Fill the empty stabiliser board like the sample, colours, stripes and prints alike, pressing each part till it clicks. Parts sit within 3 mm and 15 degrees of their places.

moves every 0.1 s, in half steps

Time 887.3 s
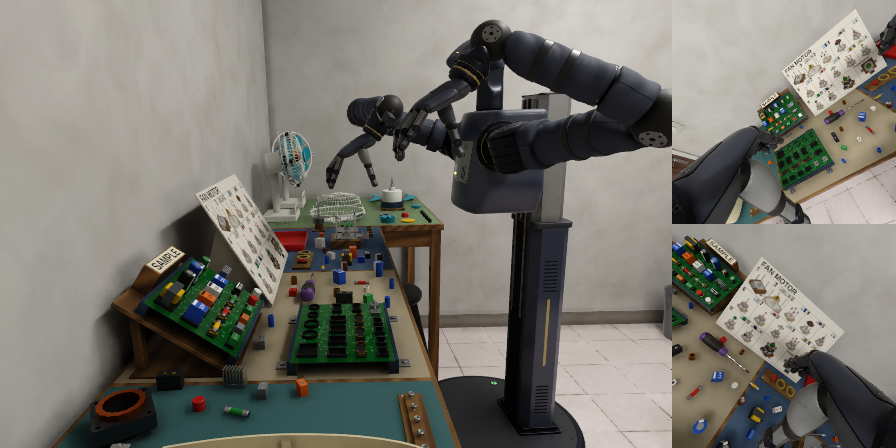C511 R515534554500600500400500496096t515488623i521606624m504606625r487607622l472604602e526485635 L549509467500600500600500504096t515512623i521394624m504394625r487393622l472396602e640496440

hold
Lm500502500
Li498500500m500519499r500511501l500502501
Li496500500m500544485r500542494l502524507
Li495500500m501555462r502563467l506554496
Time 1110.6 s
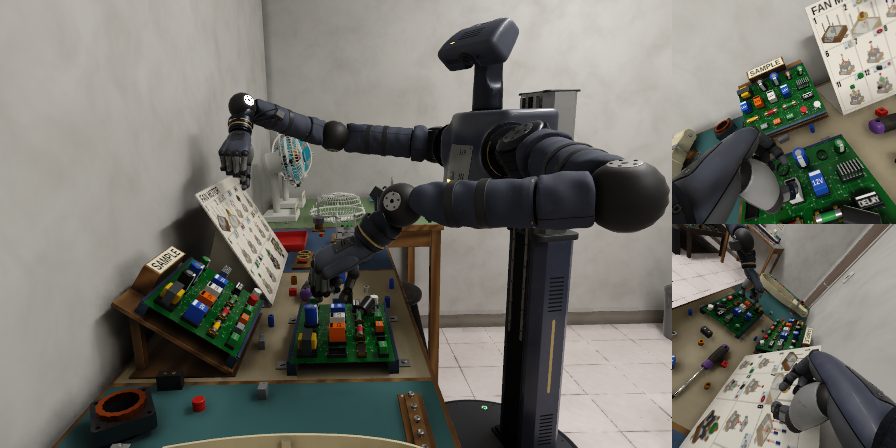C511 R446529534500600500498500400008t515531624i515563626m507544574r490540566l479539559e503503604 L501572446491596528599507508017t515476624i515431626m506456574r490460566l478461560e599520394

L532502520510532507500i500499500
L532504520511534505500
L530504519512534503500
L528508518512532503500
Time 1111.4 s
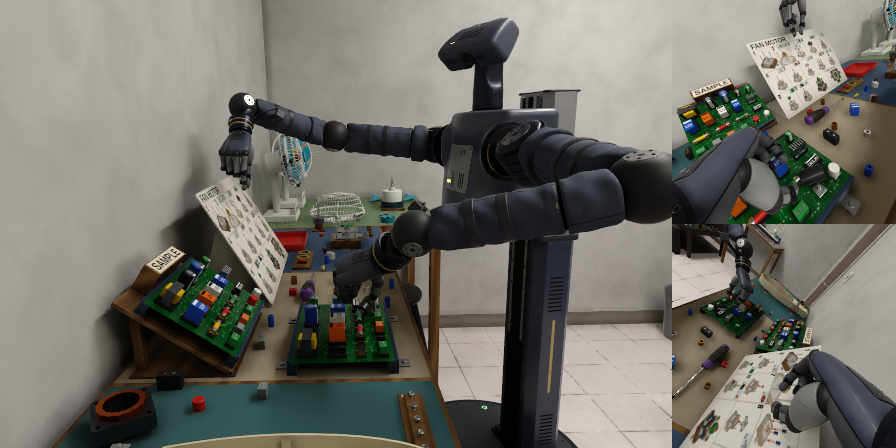C511 R446529534500600500498500400008t515531624i515563626m507544574r490540566l479539559e503503604 L513576455504589545591515461019t515477624i515430626m506456574r490460566l478461560e604518394

L505514504506516502500
hold
hold
L504500509497502497500t500499501
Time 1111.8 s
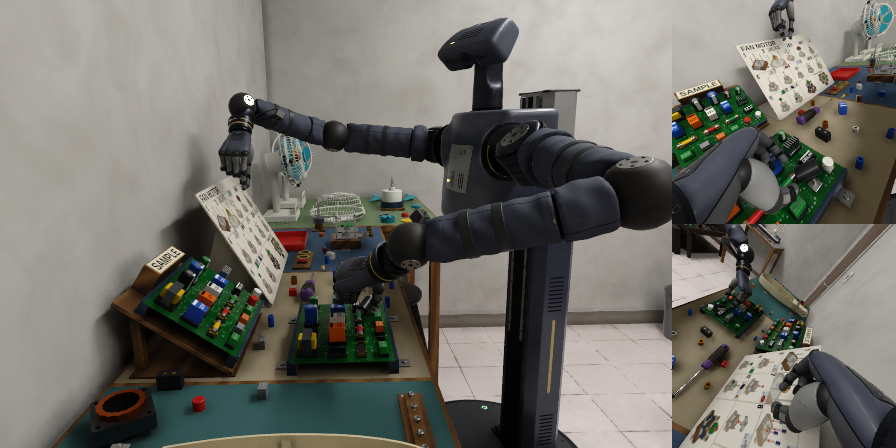C511 R446529534500600500498500400008t515531624i515563626m507544574r490540566l479539559e503503604 L514578455507588547588517456019t515477624i515430626m506456574r490460566l478461560e602520394

L503504518493504494500
L502520521t500499500
L504532522t500495500i500505500
L504528516t500493500i500506500
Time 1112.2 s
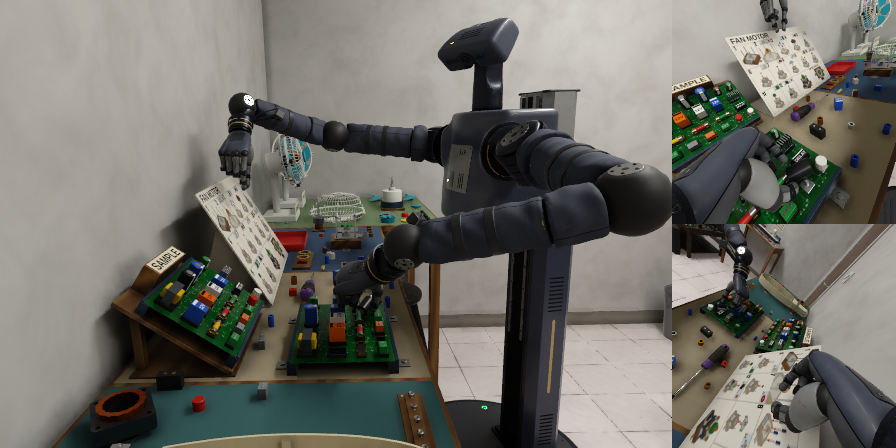C511 R446529534500600500498500400008t515531624i515563626m507544574r490540566l479539559e503503604 L515582459510589544588513454017t515475625i515431626m506456574r490460566l478461560e600522394

L502514507i500506500
Lt500497500i500506500
L501504502t500497499i500504499
Lt501492498i501508498m500500499r500500498l501500499
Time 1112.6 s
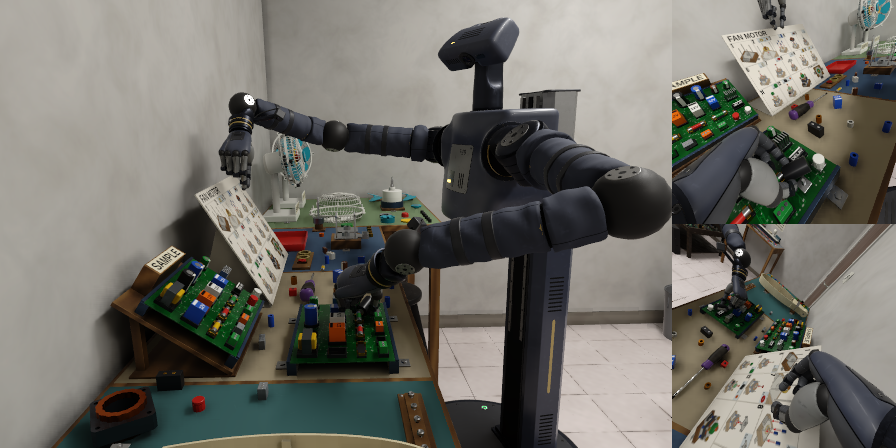C511 R446529534500600500498500400008t515531624i515563626m507544574r490540566l479539559e503503604 L515584460509589544588514454011t515472625i515435626m506456574r490460566l478461560e599523394

Lt502487496i502512496m500500497r500500497l501500497
L502502501t502486496i502512496
L502496501m500500497r500500497l501500497
L502486501m500500497r500500497l501500497
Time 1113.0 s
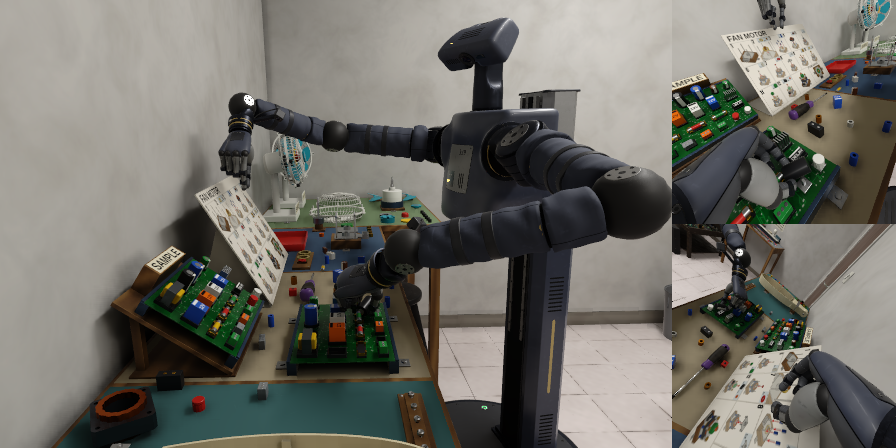C511 R446529534500600500498500400008t515531624i515563626m507544574r490540566l479539559e503503604 L515584460510589544588513453010t514471624i515437625m506456571r490460563l479461557e600523394

L501472498m500500497r500500497
L500462494t501488497m500500497r500500497l500500498
L501454490i501511497m500500497r500500497l500500498
L501454488m500500497l500499498
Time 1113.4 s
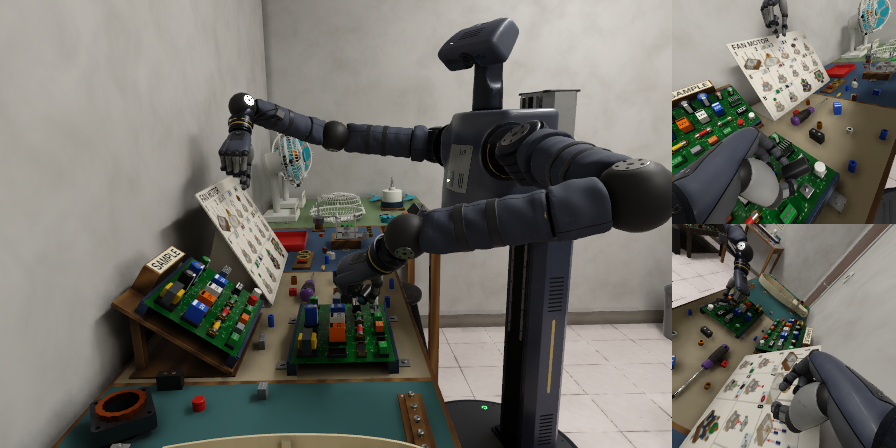C511 R446529534500600500498500400008t515531624i515563626m507544574r490540566l479539559e503503604 L515576459510589544588513454010t515471624i515437625m506456567r490460560l479461554e602520394

L500472492m500500497r500499497l500499498
hold
L498498499m500499497l500499499
hold
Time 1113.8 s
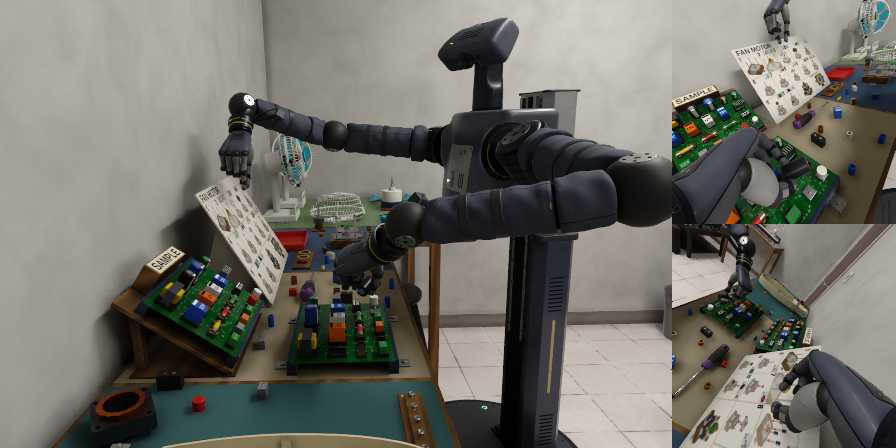C511 R446529534500600500498500400008t515531624i515563626m507544574r490540566l479539559e503503604 L515572458510589544588513454010t515471624i515436625m506455564r490459557l479460552e602518394

L501500496498500501500r499499499l500499499
L502500480488500507500
L503498461476498512500
L503496453468498516500
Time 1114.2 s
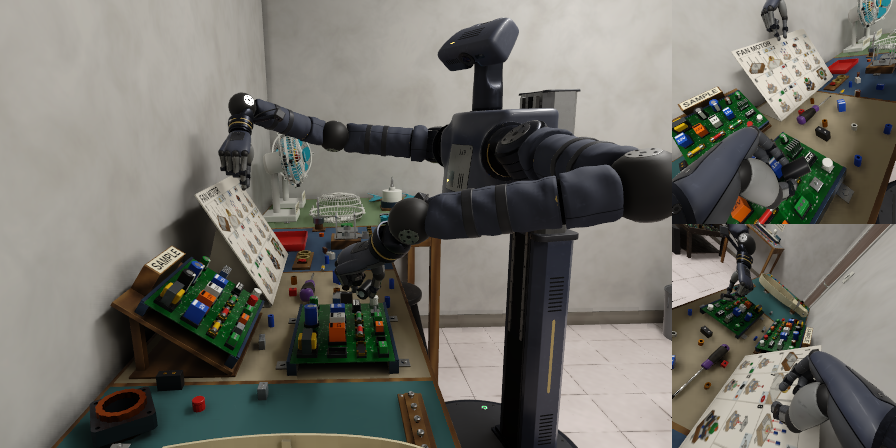C511 R446529534500600500498500400008t515531624i515563626m507544574r490540566l479539559e503503604 L515572453505593535587513453010t515471624i515436625m506455562r490458556l478459551e605516393

L504498451468498518500
L502498449468498516500
L502498449466498515500
L502500449466498517500
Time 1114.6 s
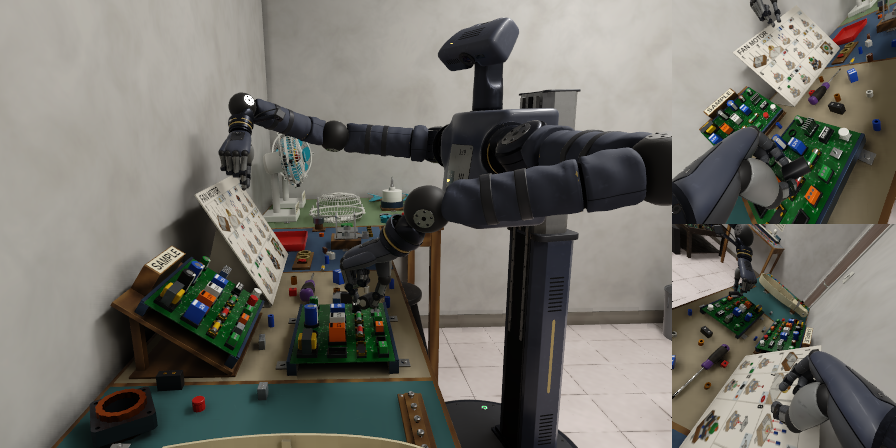C511 R446529534500600500498500400008t515531624i515563626m507544574r490540566l479539559e503503604 L515572440493599511586512451010t515471624i515436625m506455562r490458556l478459551e611511394

L504500449468498518500
L504500449468498516500
L504500449466498515500
L502502449466498517500e528488504
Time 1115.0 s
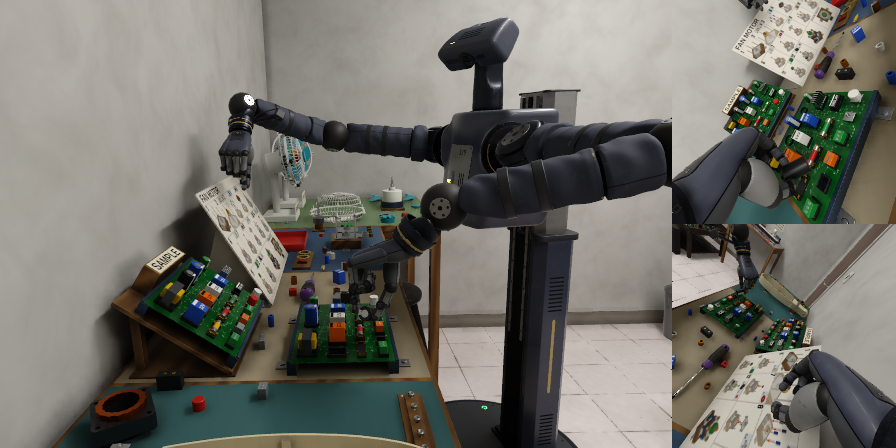C511 R446529534500600500498500400008t515531624i515563626m507544574r490540566l479539559e503503604 L515572430481598489586510450010t515471624i515436625m506455562r490458556l478459551e617506395

L502502449468498518500
L502502449468498518500
L504504449468498518500
L503504447466498517500
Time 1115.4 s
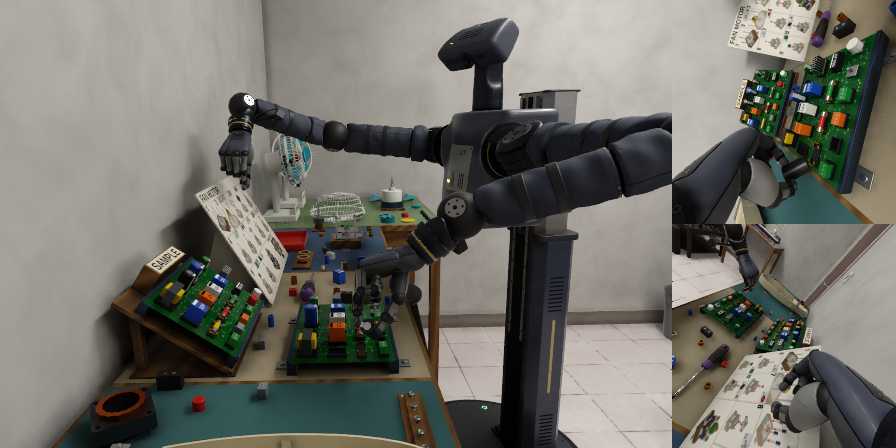C511 R446529534500600500498500400008t515531624i515563626m507544574r490540566l479539559e503503604 L516573415468587462585509449010t515471624i515436625m506455562r490458556l478459551e622504396

L503504447466498517500
L503506447468498518500
L501508446468498518500
L501512446465498519500
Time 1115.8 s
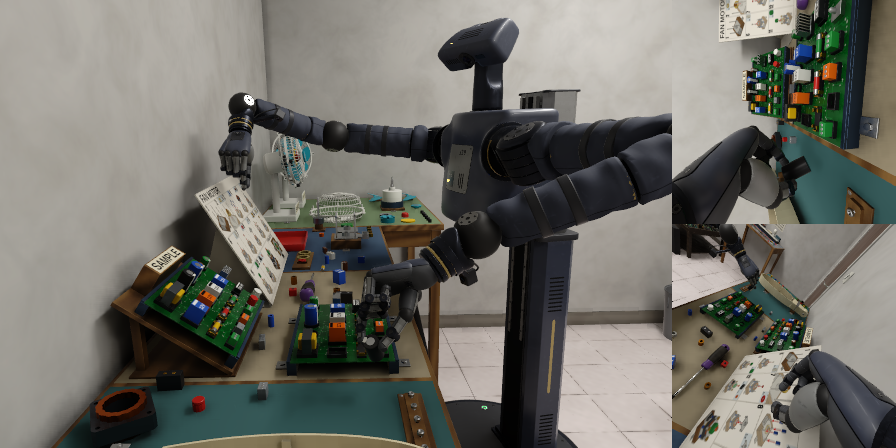C511 R446529534500600500498500400008t515531624i515563626m507544574r490540566l479539559e503503604 L516573403459570442585507448010t515471624i515436625m506455562r490458556l478459551e625505397

L500514448465500519500
L500518450468500518500
L502522451468498518500
L501528452465498519500
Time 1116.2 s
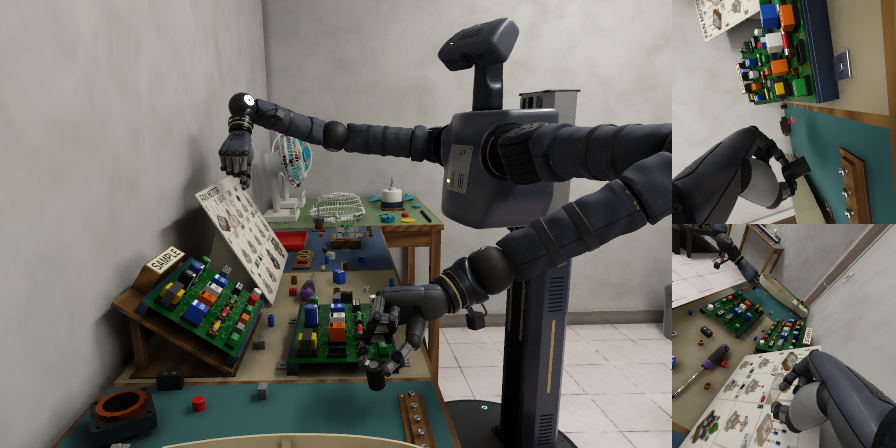C511 R446529534500600500498500400008t515531624i515563626m507544574r490540566l479539559e503503604 L516577390451547426585506447010t515471624i515436625m506455562r490458556l478459551e624509397

L499536458467498520500
L499540473472498517500
L499538487476500512500
L501528496486500506500
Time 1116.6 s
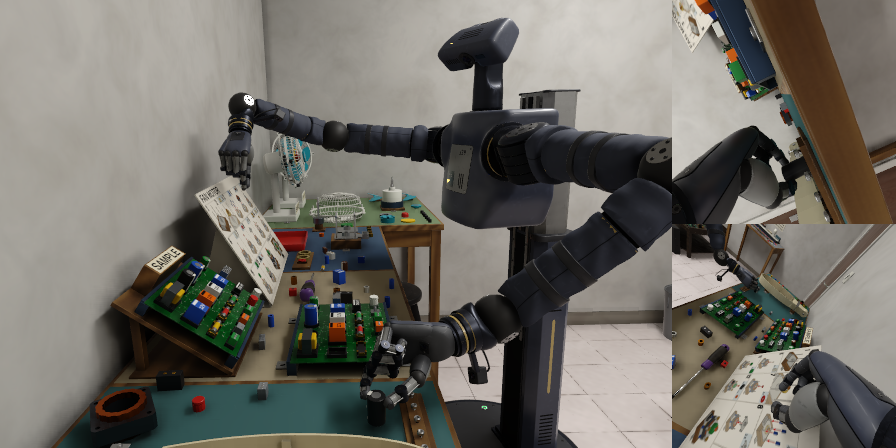C511 R446529534500600500498500400008t515531624i515563626m507544574r490540566l479539559e503503604 L516585384447524418585505447010t515471624i515436625m506455562r490458556l478459551e615514394

L500516500
hold
hold
hold
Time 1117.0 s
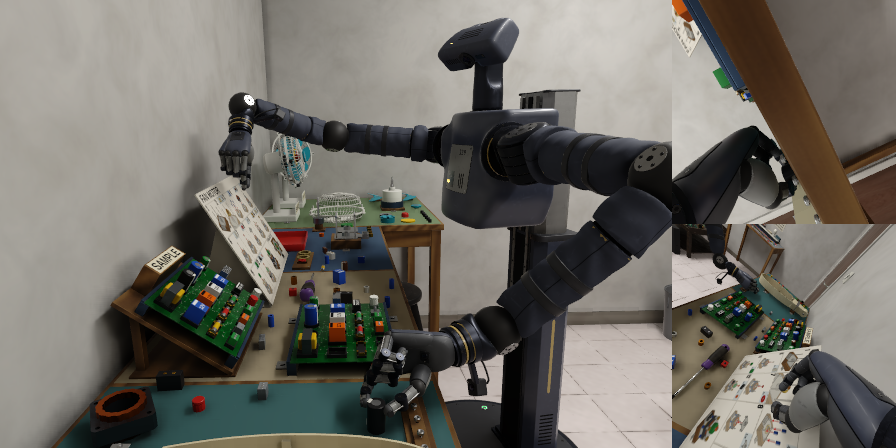C511 R446529534500600500498500400008t515531624i515563626m507544574r490540566l479539559e503503604 L516586384447522418585505447010t514471624i515436625m506455562r490458556l478459551e612515394

Lt501491498i501509498r500499500
Lt500497499i500503499
Lt500501500i500499500r500501500
Lt500502500i500498500r500501500
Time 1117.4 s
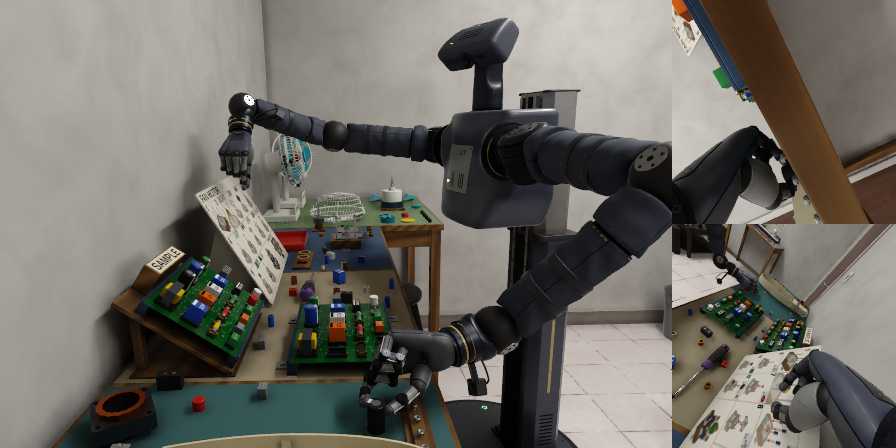C511 R446529534500600500498500400008t515531624i515563626m507544574r490540566l479539559e503503604 L516586384447522418585505447012t514472624i515435626m506455562r490458556l478459551e612515394

Lt500503500i500497500
Lt500504500i500496500
Lt501505500i500495500m500501505r500501504l500501501
Lt501503500i500497500m500501506r500501503l500502505
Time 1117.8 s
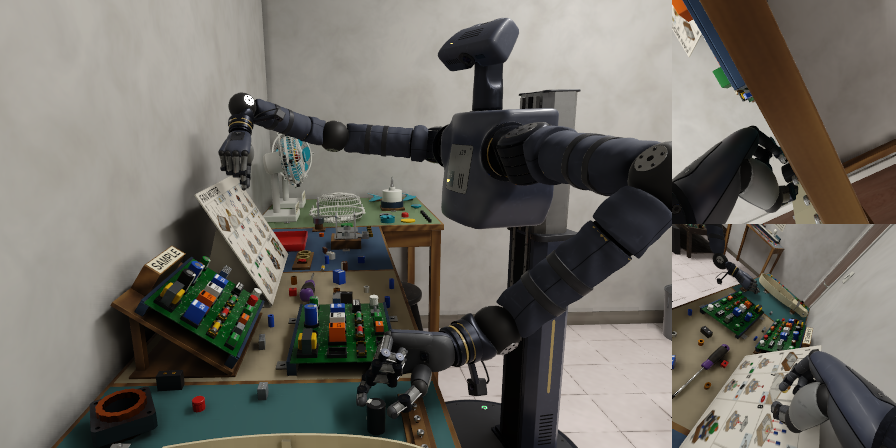C511 R446529534500600500498500400008t515531624i515563626m507544574r490540566l479539559e503503604 L516586384447522418585505447019t514477624i515430626m506455565r490459558l478459551e612515394

Lm500500506r500501507
Lm500500503
Lm500500502r500500504l501500504
Lm500500502r500500502l501500504
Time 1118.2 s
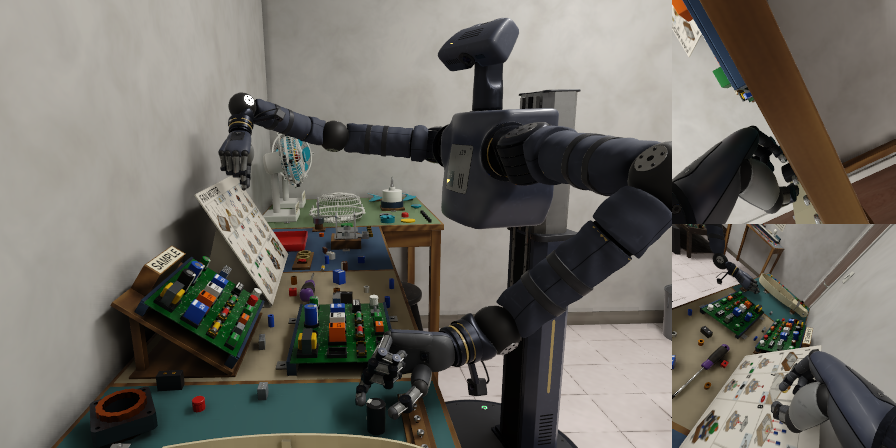C511 R446529534500600500498500400008t515531624i515563626m507544574r490540566l479539559e503503604 L516586384447522418585505447020t515477624i515429626m506456569r490460564l479461557e612515394

L502494501m500500502r500500502l501501502
L502480501m500500502l500500501
L500468500502500501500m500500502l500500501
L498474499512494493500m500500502
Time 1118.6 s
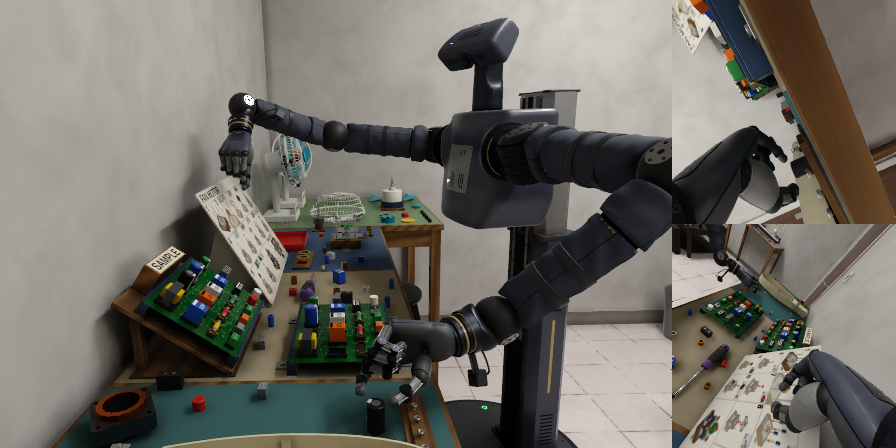C511 R446529534500600500498500400008t515531624i515563626m507544574r490540566l479539559e503503604 L516583383447522418585505447020t515477624i515429626m506456572r490460566l479461559e615513395

L498486499523488484500m500500502
L496490499528488481500
L496492499530488484500m500500502
L497492497532486484500
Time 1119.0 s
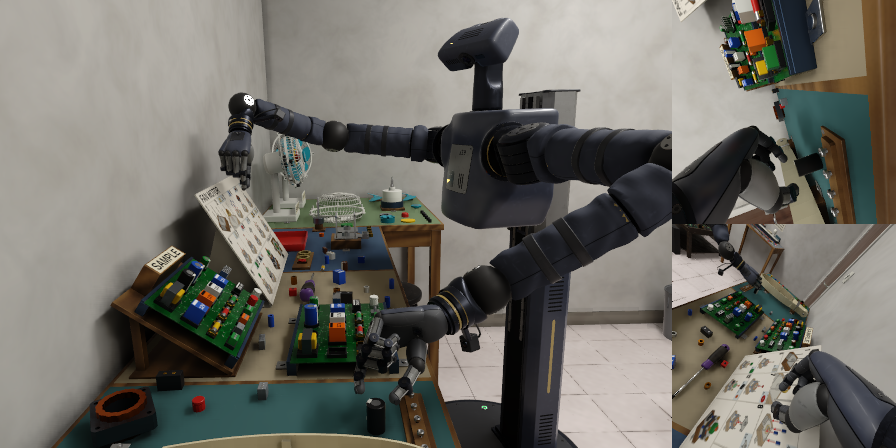C511 R446529534500600500498500400008t515531624i515563626m507544574r490540566l479539559e503503604 L516581383461547421590504458020t515477624i515429626m506456574r490460566l479461560e620511395

L497492495534486485500
L497494495534488485500
L497496495531488486500
L497496495533486487500
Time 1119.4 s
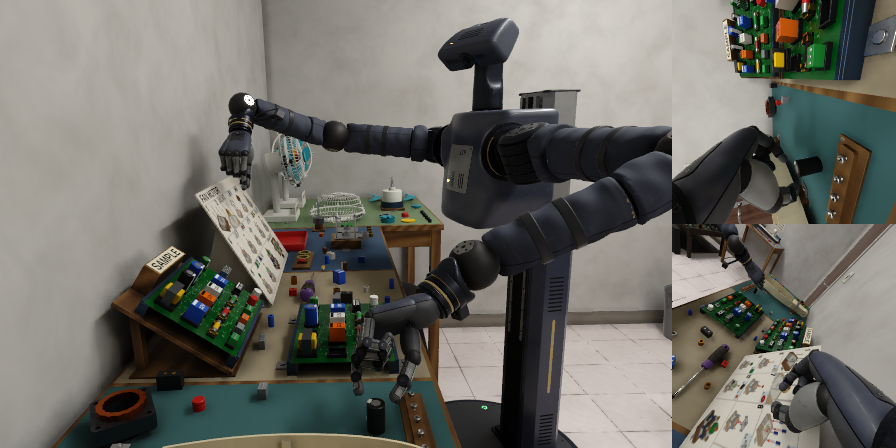C511 R446529534500600500498500400008t515531624i515563626m507544574r490540566l479539559e503503604 L516580382474569432594503467020t515477624i515429626m506456574r490460566l479461560e621509396

L498496493533486487500
L498496493534486489500
L498496493534486489500
L498498493534486491500
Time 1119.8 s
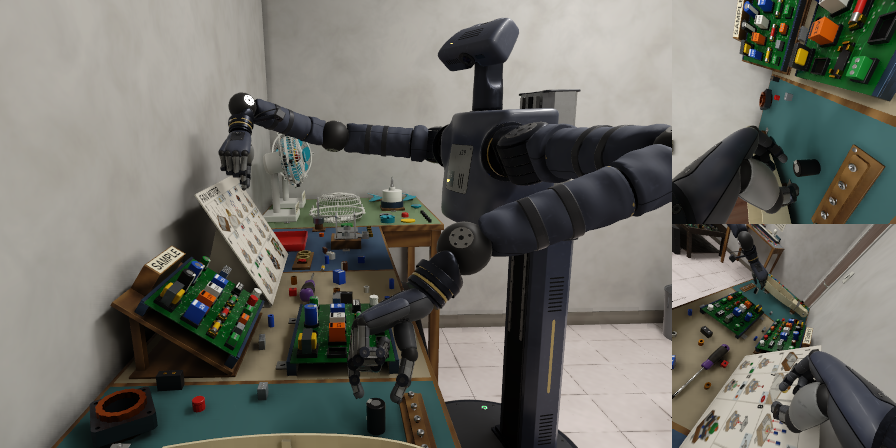C511 R446529534500600500498500400008t515531624i515563626m507544574r490540566l479539559e503503604 L515580381487586450598502478020t515477624i515429626m506456574r490460566l479461560e619509395

L497498495534486491500
L498498493536488491500
L498498493535488493500
L498498493535486495500
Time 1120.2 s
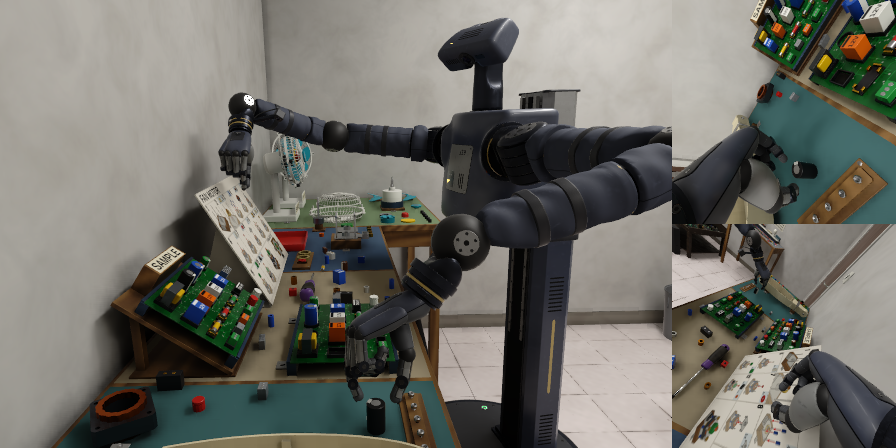C511 R446529534500600500498500400008t515531624i515563626m507544574r490540566l479539559e503503604 L515580381496596474599501488020t515477624i515429626m506456574r490460566l479461560e617509395

L498498493535486495500
L498498493537488496500
L498500493534488497500
L499500496519492499500
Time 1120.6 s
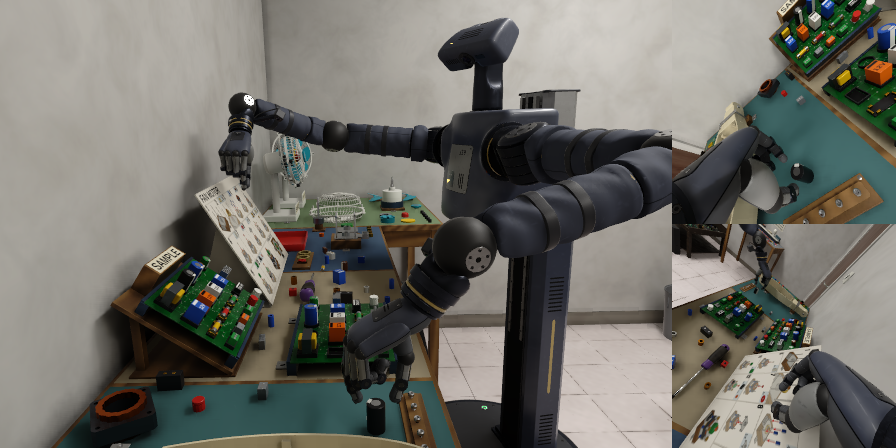C511 R446529534500600500498500400008t515531624i515563626m507544574r490540566l479539559e503503604 L515580380500600499600500498020t515477624i515429626m506456574r490460566l479461560e614511394

L500500500506498500500
hold
hold
L500520506
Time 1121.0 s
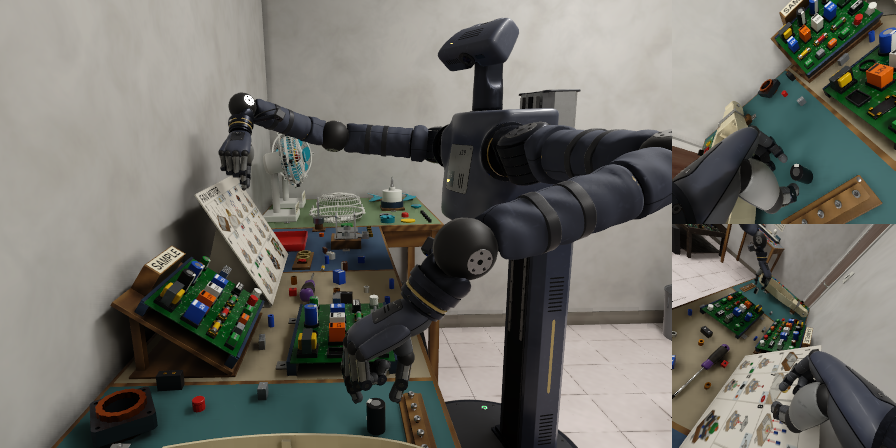C511 R446529534500600500498500400008t515531624i515563626m507544574r490540566l479539559e503503604 L515580380499600500600501498020t515477624i515429626m506456574r490460566l479461560e614511394

L501536513501498498500t500495500i500506500
L501530511
L501514504t500495500i500507500
Lt500495500i500507500
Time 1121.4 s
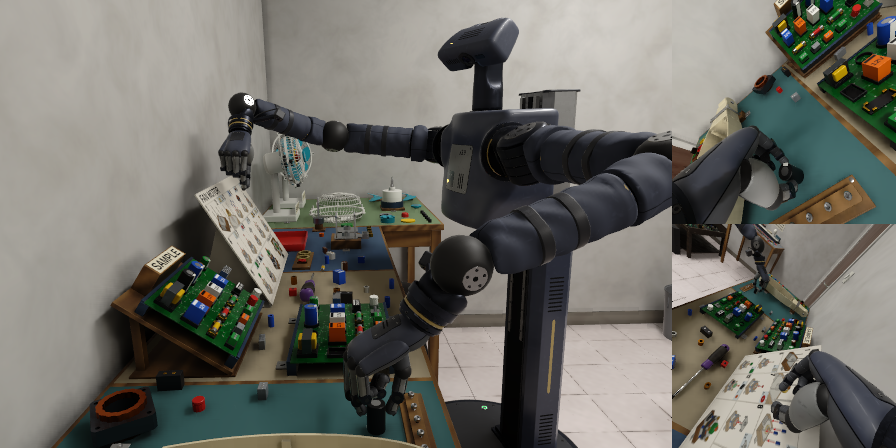C511 R446529534500600500498500400008t515531624i515563626m507544574r490540566l479539559e503503604 L515586382500600500600500499013t515473624i515434626m506456575r490460566l479461560e612512394

Li500502500
Lt501496499i501506498m500500499
L501502498t501492498i502510497m500500497r500499498l500500498
Lt501488496i502514495r500500497l501500497
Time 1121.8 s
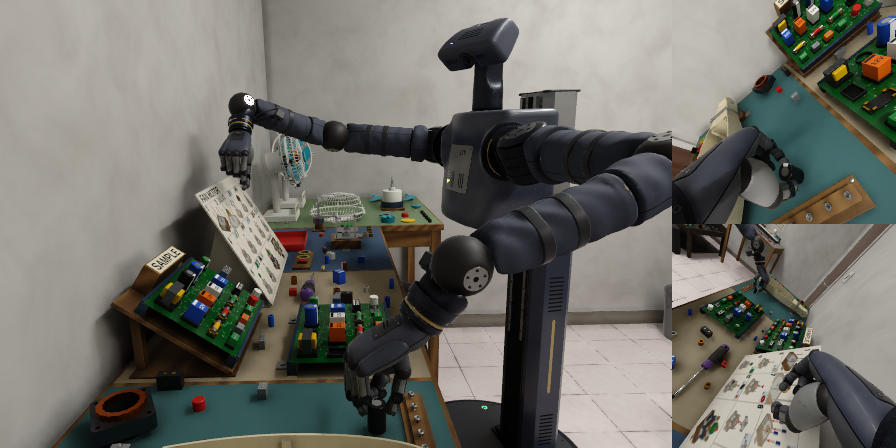C511 R446529534500600500498500400008t515531624i515563626m507544574r490540566l479539559e503503604 L515586382500600500600500499011t515472625i515437626m506456573r490460565l478461559e612512394

L500498500498502499500i502512496m500500497
L499484502498514499500t501488497m500500497r500500497l501499497
L499468504498528501500t501489497i502510497m500500497r500500497
L498460506498534501500m500500497l500500498
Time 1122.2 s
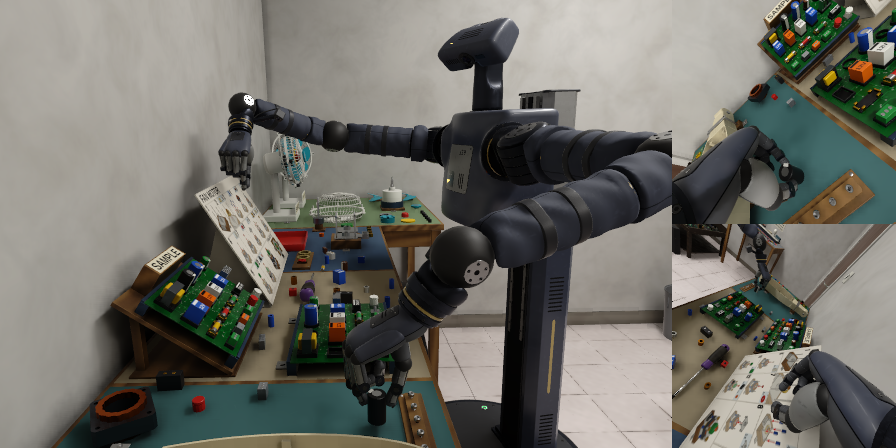C511 R446529534500600500498500400008t515531624i515563626m507544574r490540566l479539559e503503604 L515581382500600498599500484010t515472624i516437625m507456569r490460561l479460555e612512394

L498458508498536501500t501490498i501510498m500500497r500500497l500500498
L495462511500538500500m500500497l500500498
L494464513500538500500m500500497r500499497l500499498
L493466519498536501500i501510497m500500497l500499498
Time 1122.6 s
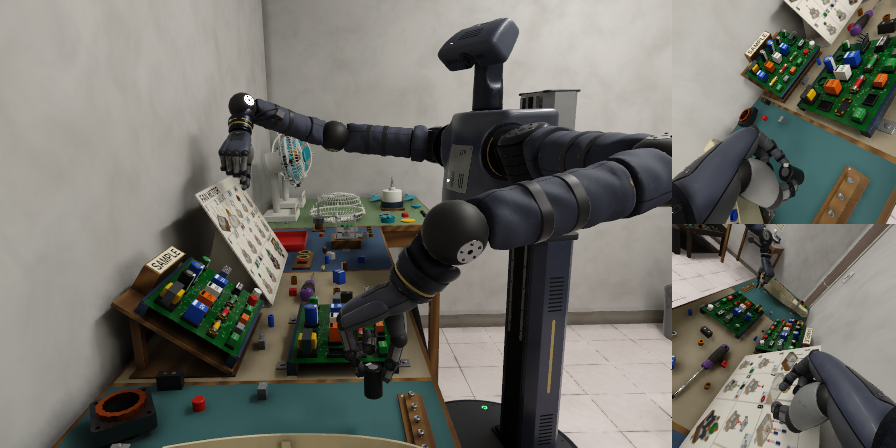C511 R446529534500600500498500400008t515531624i515563626m507544574r490540566l479539559e503503604 L514573385499600497590500457011t515472624i515437626m507456565r490459558l479460553e610512394

L491466523498536501500
L490470526498536499500i501509497m500499498r500499499l500499499
L488474528498536499500
L487478530499536502500
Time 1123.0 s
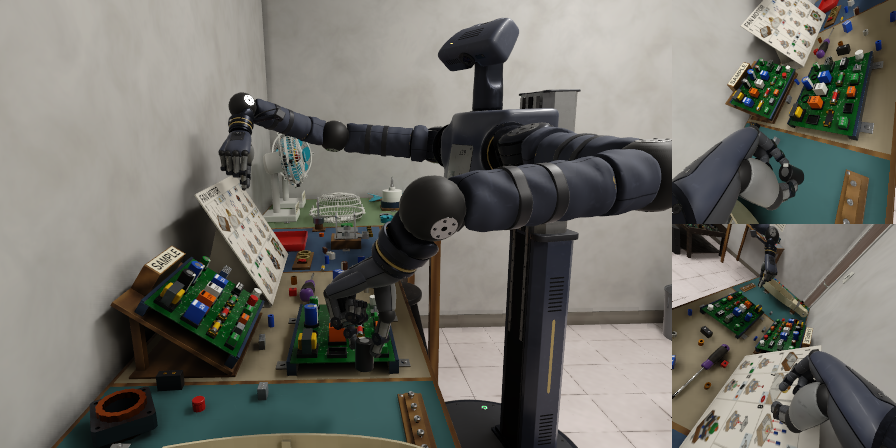C511 R446529534500600500498500400008t515531624i515563626m507544574r490540566l479539559e503503604 L512567390498600496577499436011t515472624i515437626m507455563r490458557l478459551e605514393

Re501500498 L487480532499536502500r499499499e471500500
L486484534499536502500
L486484534499536502500
L486490535498536499500
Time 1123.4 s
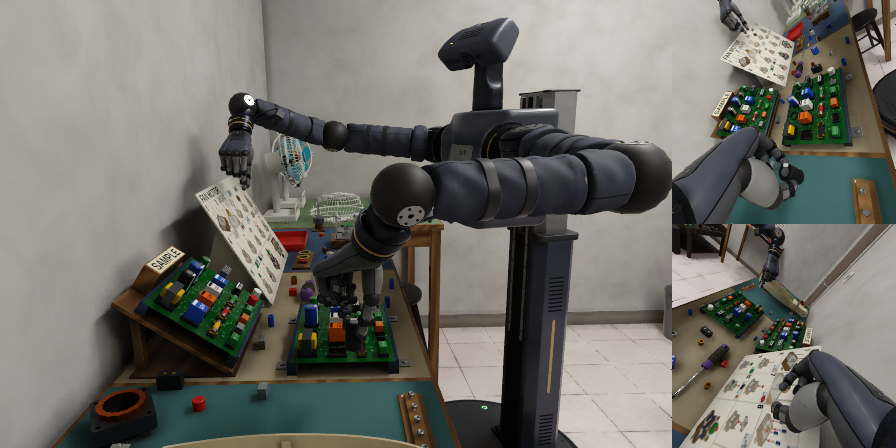C511 R446529534500600500498500400008t515531624i515563626m507544574r490540566l479539559e503503604 L509564397495600497556500417011t515472624i515437626m507455563r490458556l478459551e598514393

L486492535498536501500r500499500
L486494535499536502500
L486494535499536502500
L485496537499536502500
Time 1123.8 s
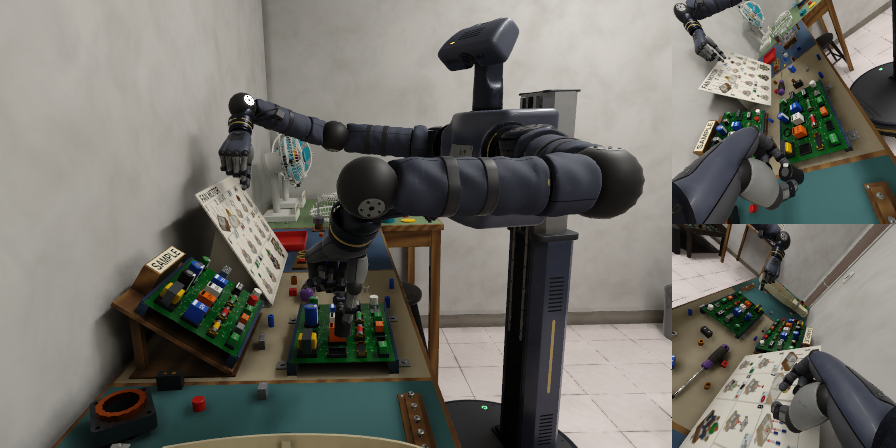C511 R446529534500600500498500400008t515531624i515563626m507544574r490540566l479539559e503503604 L505562406492600497527500404011t515472624i515437626m507455563r490457556l478459551e590516394

L485498537499536502500
L485500537499536502500
L486500535499536502500e460500509
L484500535501536502500e459496511
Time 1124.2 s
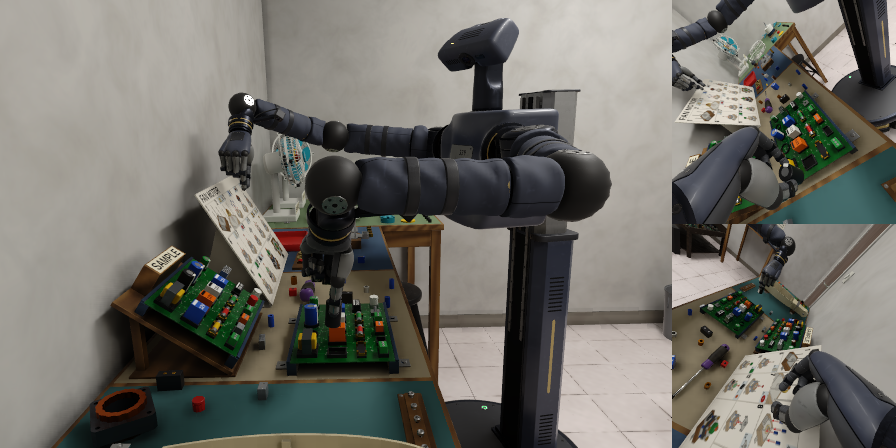C511 R446530534500600500498500400008t515531624i515563626m507544574r490540566l479539559e503503604 L501562414490599500500499400011t515472624i515437626m507455563r490457556l478459551e581516396

L483500537501536502500e459500513
L485502537499536502500e458508515
L486504535500536500500e453508518
L486506535500536500500e455502518
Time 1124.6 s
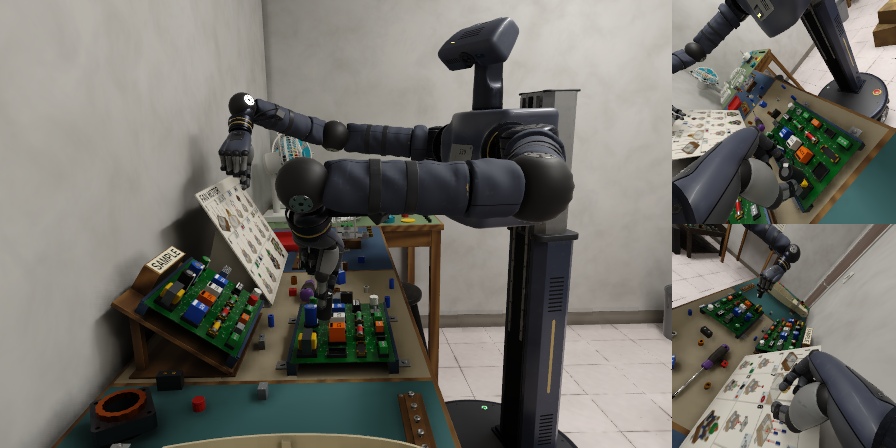C511 R446529534500600500498500400008t515531624i515563626m507544574r490540566l479539559e503503604 L498563422489599503472500404011t515472624i515437626m507455563r490457556l478459551e571517399

L486506535501536502500
L486508535501536502500
L486512535501536502500
L486514534499536502500
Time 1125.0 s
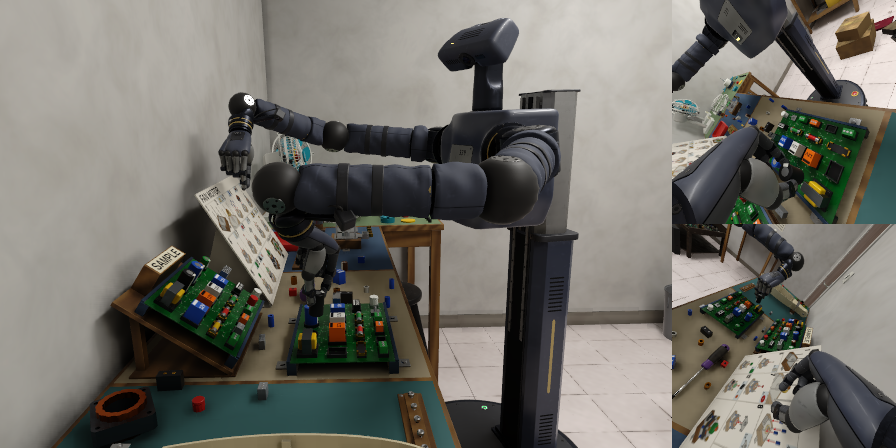C511 R446529534500600500498500400008t515531624i515563626m507544574r490540566l479539559e503503604 L494565430489599507446500416011t515472624i515437626m507455563r490457556l478459551e561518404

L486516534499536502500
L487520530502536501500
L488524528502536501500
L490530522501536502500
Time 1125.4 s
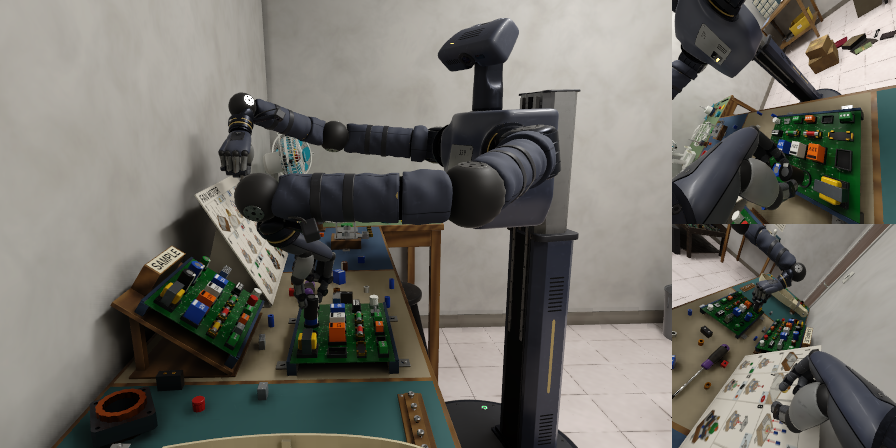C511 R446529534500600500498500400008t515531624i515563626m507544574r490540566l479539559e503503604 L491570437490599511425500434011t515472624i515437626m507455563r490457556l478459551e552521410

L493532517501536502500
L495532511502532501500
L498530506500528500500e478504519
L499518502500516500500
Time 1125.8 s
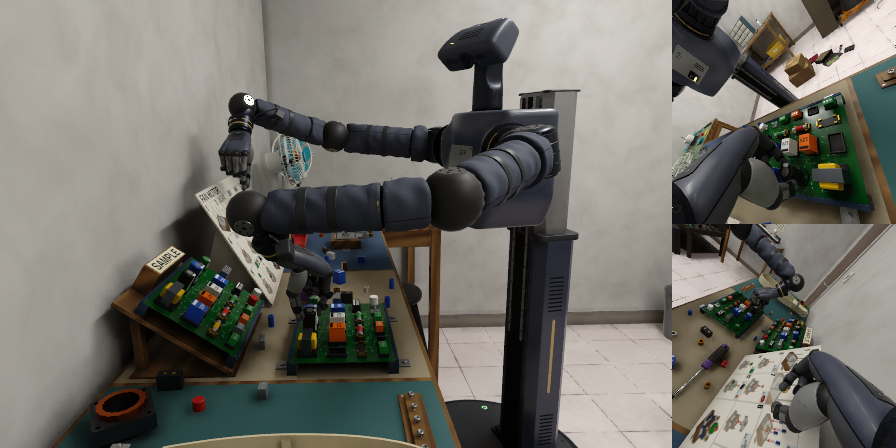C511 R446529534500600500498500400008t515531624i515563626m507544574r490540566l479539559e503503604 L490577439493599514412500453011t515472624i515437626m507455563r490457556l478459551e547523414

hold
hold
L501502502499500502500
L501506504
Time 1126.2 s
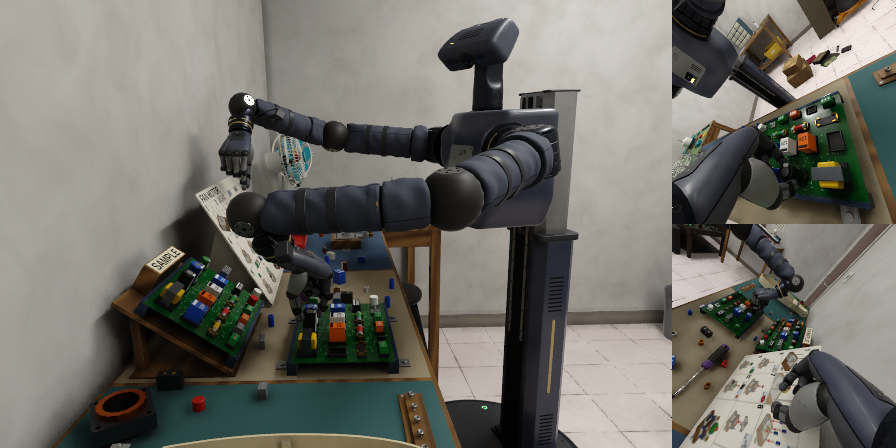C511 R446529534500600500498500400008t515531624i515563626m507544574r490540566l479539559e503503604 L490577439492599514411500454011t515472624i515437626m507455563r490457556l478459551e546523415

L500508500
L501506496498500499500
L500504500495500496500
L499502504489500495500
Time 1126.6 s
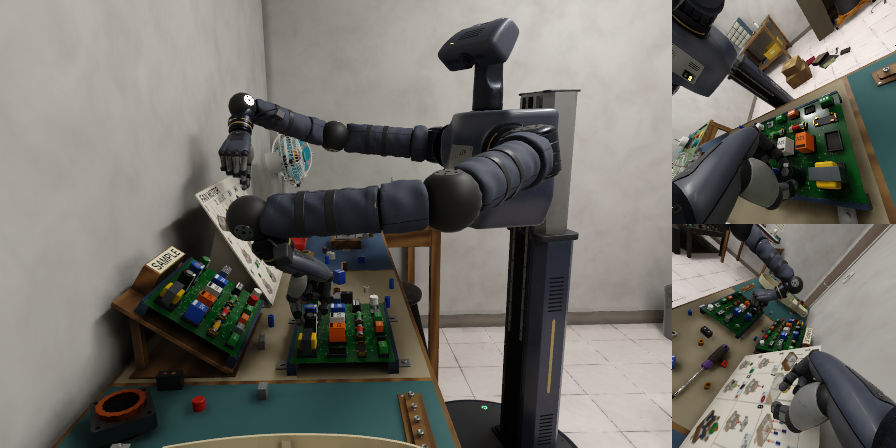C511 R446529534500600500498500400008t515531624i515563626m507544574r490540566l479539559e503503604 L491579439494599511411500454011t515472624i515437626m507455563r490457556l478459551e546524415

L495500509482500491500
L494500513480500490500e470486525
L495500509487500494500
hold
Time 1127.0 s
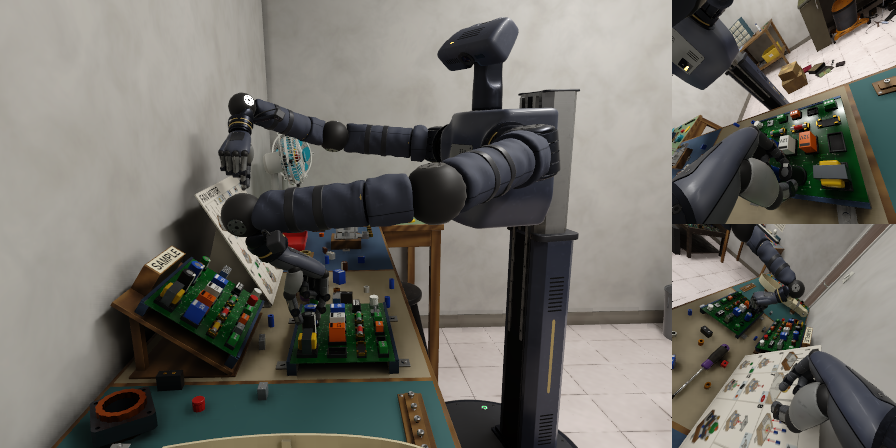C511 R446530534500600500498500400008t515531624i515563626m507544574r490540566l479539559e503503604 L490579440499600500411499454011t515472624i515437626m507455563r490457556l478459551e542522419

hold
L502500501500500500500
hold
Lt501493498i501507498
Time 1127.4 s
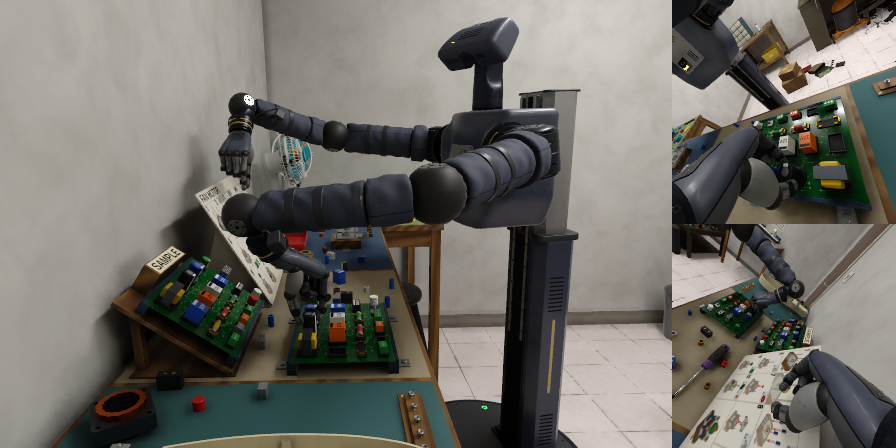C511 R446529534500600500498500400008t515531624i515563626m507544574r490540566l479539559e503503604 L490579440499600500411499454011t515472624i515437626m507455563r490457556l478459551e542522419

Lt500497500i500502500
Lt500501500i500499500
Lt500502500i500498500
Lt500503500i500497500
